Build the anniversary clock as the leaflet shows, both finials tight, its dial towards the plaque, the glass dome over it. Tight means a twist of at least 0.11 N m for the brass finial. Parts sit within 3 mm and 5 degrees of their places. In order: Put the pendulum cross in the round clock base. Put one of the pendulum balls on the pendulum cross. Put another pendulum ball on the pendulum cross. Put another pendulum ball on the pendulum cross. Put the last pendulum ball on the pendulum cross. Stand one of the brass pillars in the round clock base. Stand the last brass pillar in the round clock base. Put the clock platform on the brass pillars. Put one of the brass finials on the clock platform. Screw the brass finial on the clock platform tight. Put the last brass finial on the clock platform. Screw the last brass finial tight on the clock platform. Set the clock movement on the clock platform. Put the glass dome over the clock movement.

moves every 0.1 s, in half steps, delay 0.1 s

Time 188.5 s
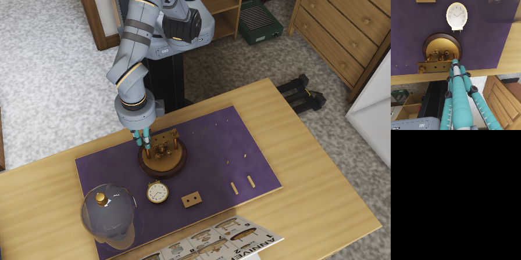C557 R462709374500600500439500420016e478612426

R501500502500604500500
R500500500500604500500
R500500500503604501500e509514499
R500500500503606501500
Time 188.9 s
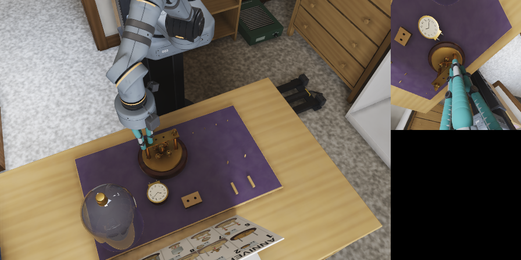C557 R462709374501600500400501498016e479614426

R501500502501604502500
R501500502498604501500
R501500502500606500500
R500500500500604500500
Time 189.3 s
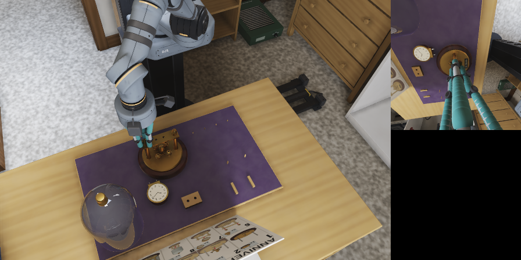C557 R462709374501600500429501570016e480615426

R500500500501604502500
R500500500501604502500
R500500500501604502500
R500500500501604502500
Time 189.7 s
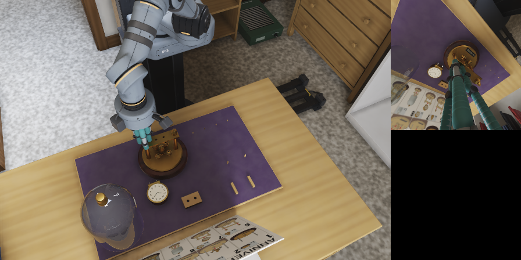C557 R462709374501600500491500600016e480616426

R500500500501604502500
R500500500501602502500
R500500500501604502500
R500500500501594502500
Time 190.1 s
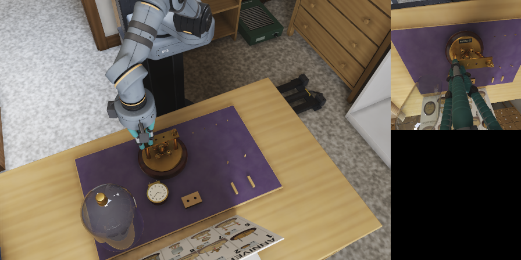C557 R462709374501600500571499570016e481618427

R500500500501582502500
R500500500501570502500
R500500500501562502500e506508506
R500500500500556500500
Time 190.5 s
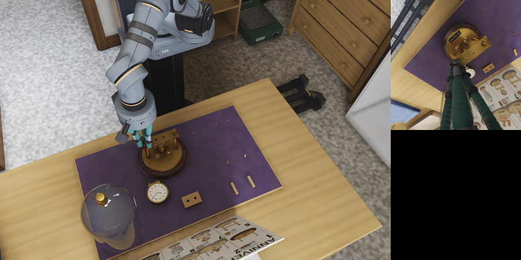C557 R462709374501600500595499532016e481619427

R500500500500550500500
R500500500500546500500
R500500500500540500500
R500500500500524500500
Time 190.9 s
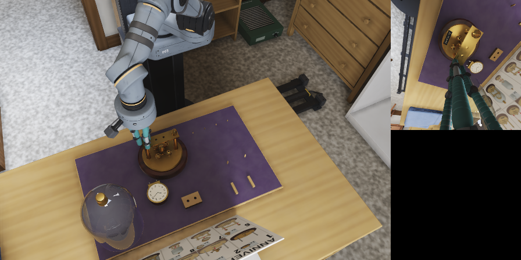C557 R462709374501600500600499499017e482620427

R500500500500510500500
hold
hold
R500500500500508500500
